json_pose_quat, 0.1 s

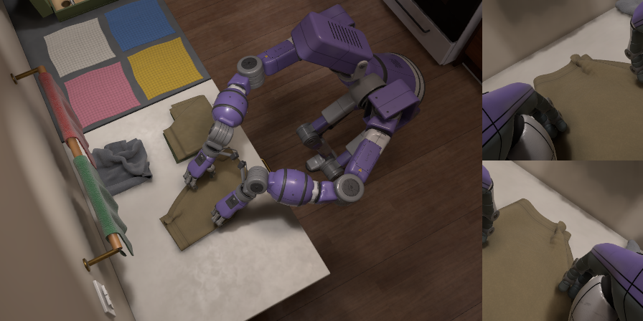R 733 40 832, 0 9 -100, 99 11 1, 55, tips 15 12 124, 21 82 125, 4 82 125, -12 82 122. L 717 181 831, 3 -9 -100, -99 -11 -2, 55, tips 15 -12 125, 21 -82 125, 4 -82 125, -12 -83 122. Base. Camera 937 712 2415, -21 -39 -90, -88 48 0
{"right": {"position": [0.733, 0.040, 0.832], "rotation": [0.028, -0.666, -0.744, -0.034], "gripper": 0.055, "thumb": [0.015, 0.012, 0.124], "index": [0.021, 0.082, 0.125], "middle": [0.004, 0.082, 0.125], "ring": [-0.012, 0.082, 0.122]}, "left": {"position": [0.717, 0.181, 0.831], "rotation": [0.024, 0.743, -0.667, 0.039], "gripper": 0.055, "thumb": [0.015, -0.012, 0.125], "index": [0.021, -0.082, 0.125], "middle": [0.004, -0.082, 0.125], "ring": [-0.012, -0.083, 0.122]}, "base": [0.000, 0.000, 0.000]}

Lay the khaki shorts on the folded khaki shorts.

{"right": {"position": [0.732, 0.040, 0.825], "rotation": [0.028, -0.667, -0.744, -0.034], "index": [0.021, 0.081, 0.125]}, "left": {"position": [0.715, 0.179, 0.825], "rotation": [0.026, 0.743, -0.667, 0.034], "thumb": [0.015, -0.012, 0.124], "ring": [-0.013, -0.083, 0.122]}}
